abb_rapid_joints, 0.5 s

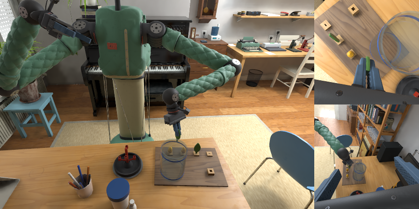R joints 58 39 -26 131 -90 69 -20, 609 -57 686, 26 89 -37, 91 -11 39, 110. L joints 47 66 -67 128 -136 88 95, 621 362 198, 31 22 -93, 57 -82 0, 5. Torso joints 793. Camera 1322 226 840, -84 2 -55, 2 100 2
T_ROB_R: MoveAbsJ [58.1,39.1,-26.3,130.8,-90.0,69.2,-19.7], vmax, fine, tool0;
T_ROB_R: g_MoveTo 110.0;
T_ROB_L: MoveAbsJ [47.3,66.2,-67.1,127.9,-135.7,88.4,94.9], vmax, fine, tool0;
T_ROB_L: g_MoveTo 5.0;
Set_torso [793.0];

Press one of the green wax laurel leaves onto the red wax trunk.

T_ROB_R: MoveAbsJ [58.3,39.0,-26.4,130.8,-90.1,69.2,-19.6], vmax, fine, tool0;
T_ROB_L: MoveAbsJ [52.0,55.6,-69.5,130.1,-136.0,92.3,85.4], vmax, fine, tool0;
T_ROB_L: g_MoveTo 0.1;
Set_torso [792.1];
